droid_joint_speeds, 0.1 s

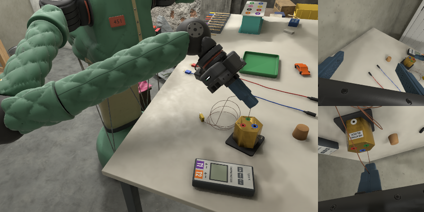R joints 78 36 -71 115 -142 76 -119, 843 -27 1015, 79 21 -57, -26 97 0, 0. L joints 83 70 -57 118 77 -57 -158, 782 339 1204, 79 -40 -46, -47 -88 -4, 110. Torso joints 544. Camera 1100 -434 1367, -67 40 -63, 55 83 -6

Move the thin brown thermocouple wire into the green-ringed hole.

[-0.04, 0.00, -0.03, -0.02, 0.04, -0.01, 0.00, 1.00, 0.00, 0.00, 0.00, 0.00, 0.00, 0.00, 0.00, 0.00, 0.000]
